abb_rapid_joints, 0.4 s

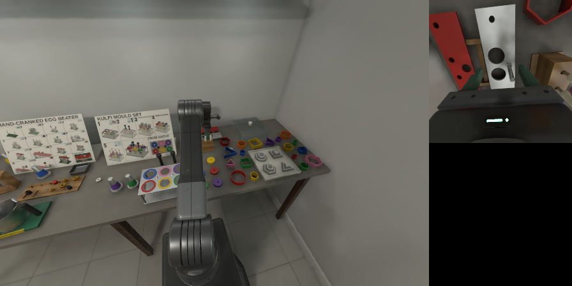R joints 11 70 35 0 74 81, 759 -197 35, 0 0 -100, -100 3 0, 80. Torso joints 474. Base. Camera -85 -24 685, 73 -20 -65, -27 -96 0
MoveAbsJ [10.6,70.4,35.3,0.1,74.3,81.2], vmax, fine, tool0;
g_MoveTo 80.2;
Set_torso [474.4];
Set_base [0.0,0.0,0.0];

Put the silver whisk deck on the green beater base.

MoveAbsJ [10.5,70.8,35.7,0.1,73.4,81.3], vmax, fine, tool0;
g_MoveTo 40.2;
Set_base [0.0,-0.1,0.0];
